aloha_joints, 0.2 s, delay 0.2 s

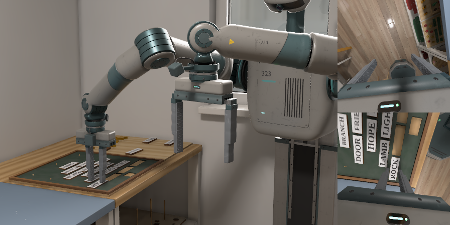R joints 106 -5 123 112 -94 -55 64, 474 -509 36, 0 0 -100, -26 97 0, 33. L joints 103 18 -90 70 100 -98 53, 709 92 272, 0 0 -100, 0 -100 0, 128. Torso joints 672. Camera 1659 752 572, -77 -61 -18, -62 78 0
[1.794, 0.309, -1.562, 1.220, 1.744, -1.713, 0.925, 1.00, 1.849, -0.089, 2.150, 1.951, -1.647, -0.961, 1.122, 0.26, 0.672]

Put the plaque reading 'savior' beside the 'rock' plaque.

[1.796, 0.309, -1.562, 1.219, 1.744, -1.715, 0.925, 1.00, 1.902, 0.037, 2.097, 2.151, -1.576, -0.947, 0.784, 0.26, 0.671]
